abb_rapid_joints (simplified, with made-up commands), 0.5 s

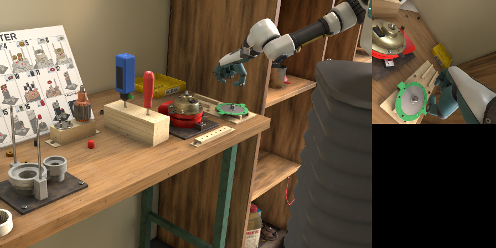R joints -36 67 112 11 -53 66, 330 -510 93, -8 -19 -98, 91 -41 0, 15, tips 17 26 107, 17 68 108, 6 43 74, -10 41 66, -22 39 59. Torso joints 452. Base. Camera 351 975 557, 7 -92 -38, -99 -11 7
MoveAbsJ [-36.5,66.8,112.2,11.1,-53.3,66.3], v10, fine, tool0;
g_MoveTo 14.6;
Set_thumb [17.0,26.0,106.5];
Set_index [17.4,68.2,107.6];
Set_middle [6.3,43.1,73.8];
Set_ring [-9.5,40.7,66.0];
Set_little [-21.7,39.2,59.2];
Set_torso [452.1];
Set_base [0.0,0.0,0.0];

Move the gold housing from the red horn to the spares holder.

MoveAbsJ [-39.7,76.6,114.7,14.8,-48.5,71.1], v80, fine, tool0;
g_MoveTo 14.5;
Set_thumb [16.9,26.1,106.6];
Set_index [17.4,68.3,107.5];
Set_middle [6.3,43.2,73.4];
Set_ring [-9.5,40.7,65.6];
Set_little [-21.5,39.7,58.8];
